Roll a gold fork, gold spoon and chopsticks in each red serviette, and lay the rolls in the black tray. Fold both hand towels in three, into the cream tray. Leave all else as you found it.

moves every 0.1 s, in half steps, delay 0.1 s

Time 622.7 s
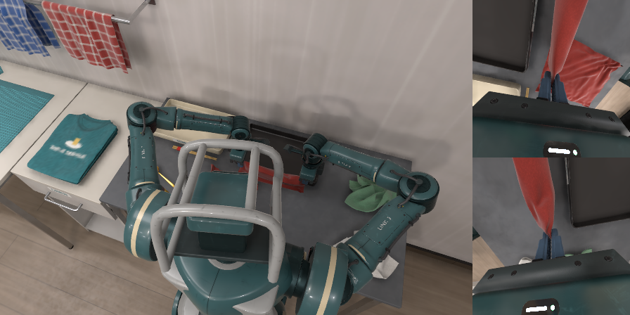C557 R551750386500600500531500595004e603674335 L494751404500600500469500405005e422676398

hold
hold
hold
hold
hold
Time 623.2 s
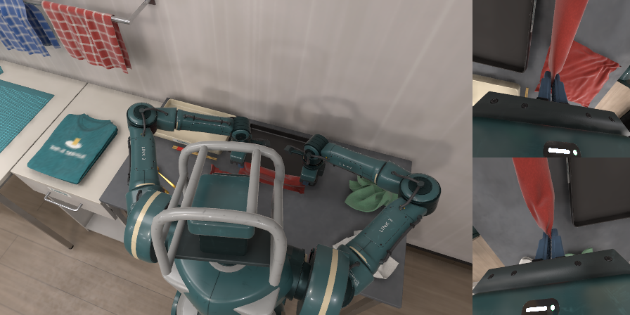C557 R551750386500600500531500595004e603674334 L494751404500600500469500405005e422676398

hold
hold
hold
hold
hold
hold
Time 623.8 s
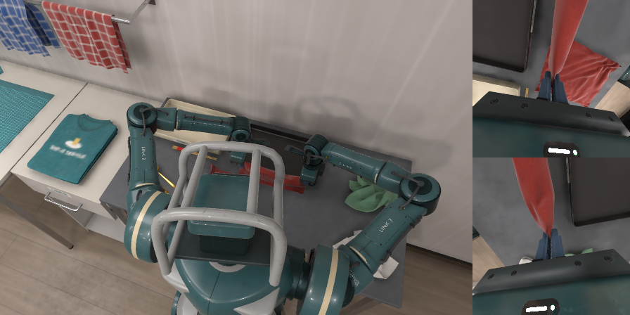C557 R551750386500600500531500595004e603674334 L494751404500600500469500405005e422676398

hold
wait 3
R504500511502500499500 L504500511502500499500
R507500523 L507500523
R509500529502500499500 L509500529502500499500
R510500531504500499500 L510500531504500499500
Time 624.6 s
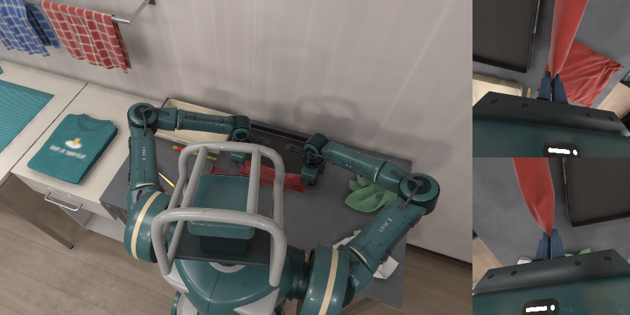C557 R552750389501600501531499595004e602675336 L495751407500600501469501405005e423677398

R511498532 L511498532506500498500
R511498534504500499500 L512498536
R513500538506500498500 L513498538504500499500
R513500540506500498500 L511500539504500499500
R513498540506500498500 L512500541506500498500
